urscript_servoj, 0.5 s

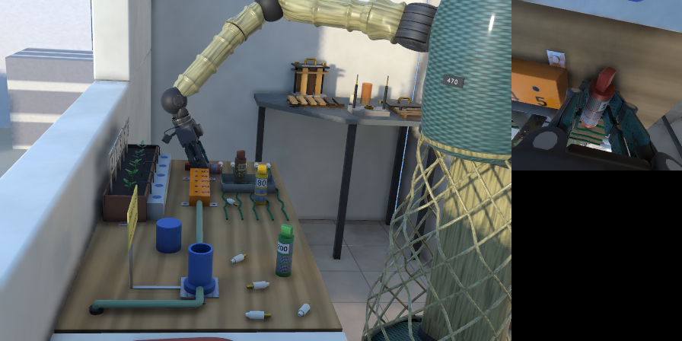R joints 108 71 30 83 -58 -67 -147, 556 -662 30, -31 26 -92, -63 -77 -1, 34. Torso joints 775. Camera 1538 829 633, -60 -73 -33, -78 62 6
servoj([1.8908, 1.2351, 0.5178, 1.4444, -1.0135, -1.1774, -2.5638])
rq_move(179)
set_torso([0.775])

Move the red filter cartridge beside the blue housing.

servoj([2.0293, 1.3173, 0.5227, 1.5419, -1.1426, -1.2412, -2.4624])
rq_move(205)
set_torso([0.776])
